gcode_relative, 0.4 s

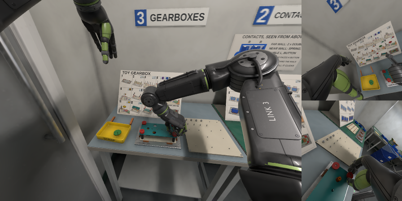R 392 -297 62, -2 -2 -100, -51 -86 3, 17, tips 14 31 124, 23 62 125, 6 64 125, -10 43 56, -22 42 51. L 523 -82 390, -1 0 -100, -94 34 1, 96, tips 15 12 123, 21 -106 124, 4 -106 125, -13 -107 121, -28 -104 102. Base. Camera 104 -40 445, 79 -37 -50, -42 -91 0

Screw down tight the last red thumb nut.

T1 G91 G1 X-0.7 Y0.3 Z0.9 A0.4 B0.5 C16.6 S21.5
T1 M100 (thumb) -2.6 -19.8 5.1
T1 M100 (index) 1.6 11.5 2.5
T1 M100 (middle) 0.3 11.8 3.4
